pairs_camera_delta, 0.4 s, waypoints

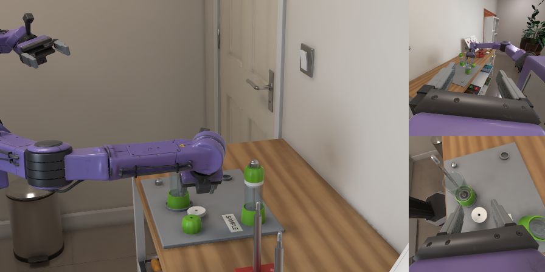R -20 131 1525, -12 46 88, 98 -8 18, 63. L -449 -233 1781, 62 34 -71, -77 42 -48, 94. Camera 1630, -1 -93 -35

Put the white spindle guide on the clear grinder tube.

R: position x=+0 y=+48 z=+18 rotation rx=-0.5 ry=+0.3 rz=-0.3 | L: position x=+0 y=+0 z=+0
